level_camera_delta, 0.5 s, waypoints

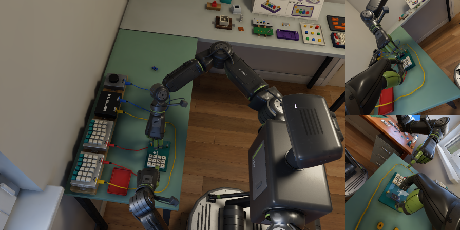R -9 1076 570, 1 100 -3, -13 -2 -99, 41, tips 15 19 124, 24 75 126, 6 75 125, -10 42 59, -21 40 53. L -31 1071 379, 1 99 15, -9 15 -99, 0, tips 33 -78 94, 29 -110 121, 6 -40 64, -10 -38 59, -22 -38 55. Base. Camera 1140, 4 84 55, 100 -4 0

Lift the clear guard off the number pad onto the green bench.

R494500545500496500498t500501500i500498500m500498500r500499505l501499504 L500500500t500499500i500500500r500500500l500500500 B500500500
